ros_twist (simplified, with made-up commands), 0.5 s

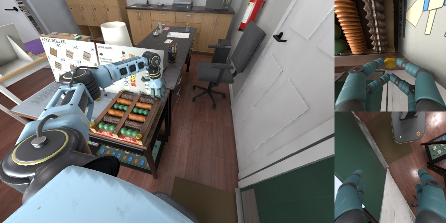R 317 -301 263, 0 0 -100, 16 99 0, 112, tips 19 -66 131, 19 66 131, -19 66 131, -19 -66 131. L 545 370 75, 5 -15 -99, 97 25 1, 19, tips 19 17 130, 19 -18 131, -19 -6 127, -19 4 127. Base. Head 33 49. Camera 120 43 550, 55 36 -75, 55 -84 0

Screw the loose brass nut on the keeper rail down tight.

right_twist: {linear: {x: 0.000, y: 0.000, z: 0.000}, angular: {x: 0.00, y: 0.00, z: 0.00}}
right_gripper: {position: 0.112}
right_thumb: {thumb_x: 0.000, thumb_y: 0.000, thumb_z: 0.000}
right_index: {index_x: 0.000, index_y: 0.000, index_z: 0.000}
right_middle: {middle_x: 0.000, middle_y: 0.000, middle_z: 0.000}
right_ring: {ring_x: 0.000, ring_y: 0.000, ring_z: 0.000}
left_twist: {linear: {x: -0.032, y: 0.016, z: -0.004}, angular: {x: 0.23, y: -0.12, z: -2.11}}
left_gripper: {position: 0.004}
left_thumb: {thumb_x: -0.001, thumb_y: 0.005, thumb_z: 0.004}
left_index: {index_x: 0.000, index_y: -0.007, index_z: 0.004}
left_middle: {middle_x: 0.000, middle_y: -0.004, middle_z: 0.003}
left_ring: {ring_x: 0.000, ring_y: 0.004, ring_z: 0.003}
cmd_vel: {linear: {x: 0.000, y: 0.000}, angular: {z: 0.000}}
head: {pan: 0.00, tilt: 0.00}
